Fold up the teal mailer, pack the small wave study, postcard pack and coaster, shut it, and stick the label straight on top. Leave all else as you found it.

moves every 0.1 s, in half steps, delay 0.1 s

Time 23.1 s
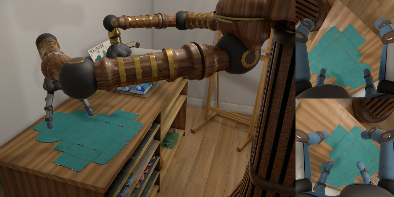C525 R466639610520597490455500411120t500431679i570500679m500570679r430500679e548575659 L416639512520597490455500411195t500610679i610500679m500390679r390500679e453568427

R443558491494500515500 L480554561515498506500
R432572488495502519500 L477566575519498507500
R432570488494502521500e482542476 L476564572520498508500e499546540
R434568487494502521500 L479562571520498508500e501540541
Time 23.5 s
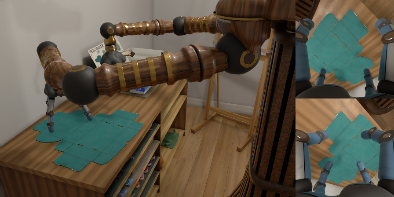C525 R453651608510598486455492411120t500431679i570500679m500570679r430500679e545582655 L412650525517599500455508411195t500610679i610500679m500390679r390500679e453575433

R436566488494502521500 L479562571520498508500
R434570487496502522500 L481564572520498508500
R438574489496502522500 L478568567518496509500
R454582491496500516500e488548470 L483578549514496508500
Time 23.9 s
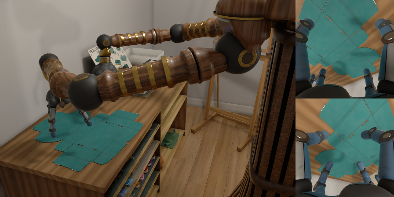C525 R438666605497598481456482412120t500431679i570500679m500570679r430500679e541591650 L406664541513598514456518412195t500610679i610500679m500390679r390500679e453585442

R474588496497500512500e491544473 L491588533510498506500
R489582496e494540476 L499586514
R500572496 L503574503503500503500
R501554496501502503500 L503554499
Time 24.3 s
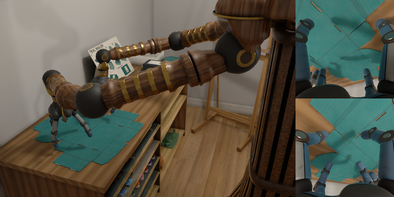C525 R432685605491597479457478412120t500431679i570500679m500570679r430500679e540600645 L404682547511598519457522413195t500610679i610500679m500390679r390500679e456595448

R504538495 L504538501e506516517
R503518497 L504518500
L504504500
R501502498t500498500
